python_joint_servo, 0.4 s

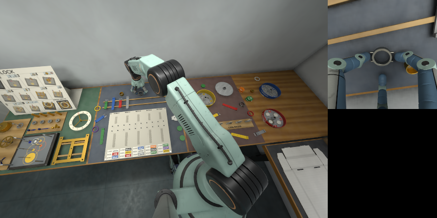R joints -29 62 55 -4 56 -18, 564 328 815, 1 1 -100, 66 75 1, 54, tips 0 -35 147, 30 18 146, -30 18 146. Torso joints 280. Base. Head -6 63. Camera 35 203 1510, 45 -5 -89, -11 -99 0
arm.servo_j([-0.505, 1.085, 0.955, -0.074, 0.980, -0.306])
arm.gripper.move(0.054)
arm.move_thumb(0.000, -0.035, 0.147)
arm.move_index(0.030, 0.018, 0.146)
arm.move_middle(-0.030, 0.018, 0.146)
torso.move(0.280)
base.move(0.000, 0.000, 0.000)
head.move(-0.106, 1.097)

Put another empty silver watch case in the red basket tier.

arm.servo_j([-0.505, 1.086, 0.955, -0.074, 0.978, -0.307])
arm.gripper.move(0.029)
arm.move_thumb(0.000, -0.028, 0.147)
arm.move_index(0.024, 0.014, 0.146)
arm.move_middle(-0.024, 0.013, 0.146)
